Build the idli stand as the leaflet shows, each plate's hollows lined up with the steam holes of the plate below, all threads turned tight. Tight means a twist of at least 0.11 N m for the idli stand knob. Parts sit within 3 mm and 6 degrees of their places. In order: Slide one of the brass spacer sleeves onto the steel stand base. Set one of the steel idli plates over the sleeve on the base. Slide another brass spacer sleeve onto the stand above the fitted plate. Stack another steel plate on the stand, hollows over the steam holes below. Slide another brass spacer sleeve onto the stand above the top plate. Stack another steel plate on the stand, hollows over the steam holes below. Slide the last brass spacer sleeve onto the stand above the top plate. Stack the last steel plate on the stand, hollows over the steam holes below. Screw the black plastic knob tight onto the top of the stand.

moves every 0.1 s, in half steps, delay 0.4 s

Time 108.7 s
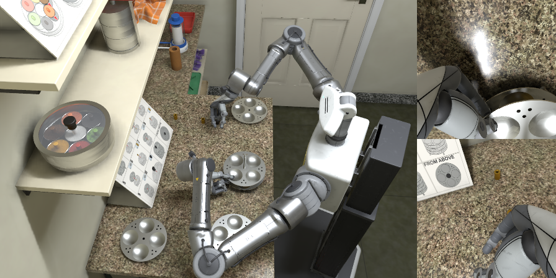C550 R501801525497575434432547556013t515530634i516572635m507547580r489543571e589746603 L512809458590527533521404519000t517457634i518444635m507452568r489453560e491782359

Lt499503499i499495500
Li499493500
Lt500502499i499492501
L501500498t500501500i499490502
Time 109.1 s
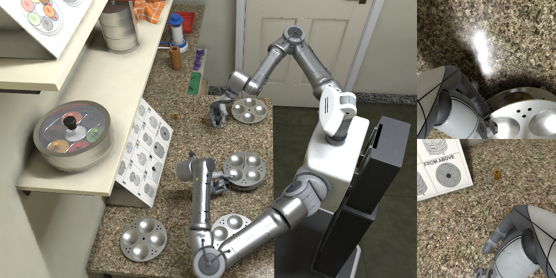C550 R501801525497575434431547556013t515530634i516572635m507547580r489543571e589746603 L512809458590526533521404519000t517460634i518443635m507452568r489453560e491782359

L497498495i498489503m500501512r500503511
L489496488t500496500i499496502m500501511r500503510
L480494480t500491498i500503499m500500506r500501505
L474490475t501488497i502511497m500500497r500500497
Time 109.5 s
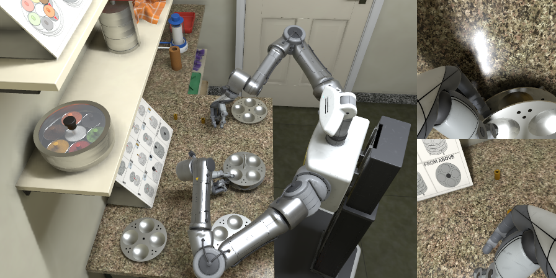C550 R501801525497575434431547556013t515530634i516572635m507547580r489543571e589746603 L512809458590527533521404519000t516463633i518444633m507452568r489453560e491782359

L466486472t499504501i499495501m500500502r500500502
L465486470m500500502
L477490481
L494496492m500500502r500500501
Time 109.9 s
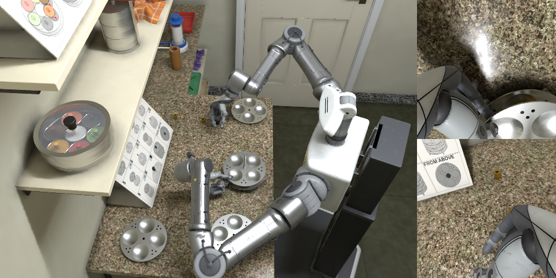C550 R501801525497575434432547556013t515530634i516572635m507547580r489543571e589746603 L509808456590526533521404519000t517460633i518440634m507453578r489456569e492781358

hold
hold
Rt499497500i500502500 L494482495
R502498501 L488466490
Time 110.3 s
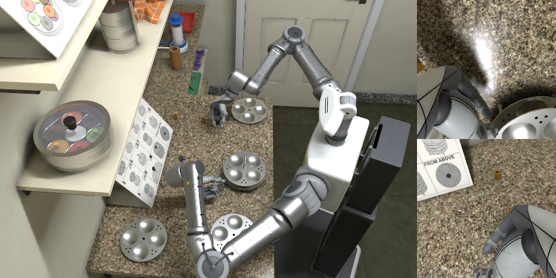C550 R501801525497575434431547556013t515530634i516572635m507547580r489543571e589746603 L503806451590526534521404519001t516462634i517437635m507453578r489456571e494778355

R496500507500502503500 L488456487
R486502520502504507500 L493458489
R465504541503508515500 L497470495
R448506561503512524500
